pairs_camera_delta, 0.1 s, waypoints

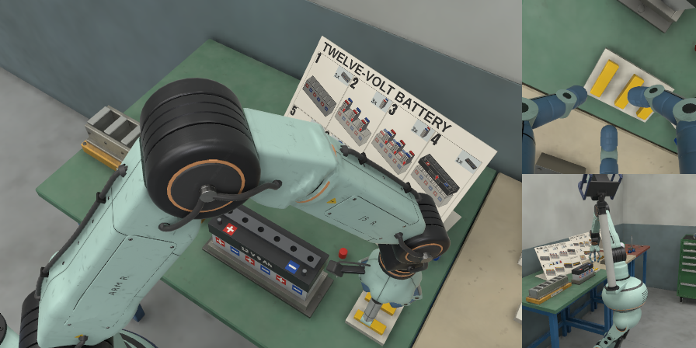R 205 221 873, -1 59 81, 56 -67 49, 44, tips 0 -32 147, 25 14 146, -25 15 146. Base. Camera 938, 1 -59 -80

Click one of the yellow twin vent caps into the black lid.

position x=+3 y=+22 z=+26 rotation rx=+0.3 ry=+1.2 rz=-0.9 grip=-14 thumb thumb_x=+0 thumb_y=+4 thumb_z=-1 index index_x=-3 index_y=-2 index_z=-1 middle middle_x=+3 middle_y=-2 middle_z=-1 | base forward=+0 left=+0 turn_left=+0.0
